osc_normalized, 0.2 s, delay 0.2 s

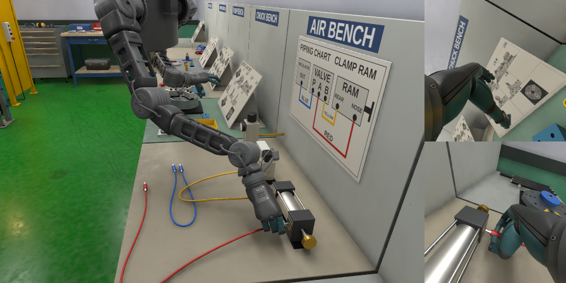R 659 -475 886, 30 15 -94, 47 -88 1, 2, tips 19 34 106, 19 56 108, 7 45 63, -10 43 56. L 170 260 1023, 25 65 -71, -75 -34 -57, 96, tips 15 12 123, 21 -106 124, 4 -106 125, -13 -107 122. Base. Camera 710 -1111 1445, -32 84 -44, 93 36 1

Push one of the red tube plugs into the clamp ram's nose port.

[0.018, 0.009, -0.003, 0.000, 0.000, 0.000, 1.00, 0.000, 0.000, 0.000, 0.000, 0.000, 0.000, 0.000, 0.000, 0.000, 0.000, 0.000, 0.000, 0.000, 0.000, 0.000, 0.000, 0.000, 0.000, -1.00, 0.000, 0.000, 0.000, 0.000, 0.000, 0.000, 0.000, 0.000, 0.000, 0.000, 0.000, 0.000, 0.000, 0.000, 0.000]
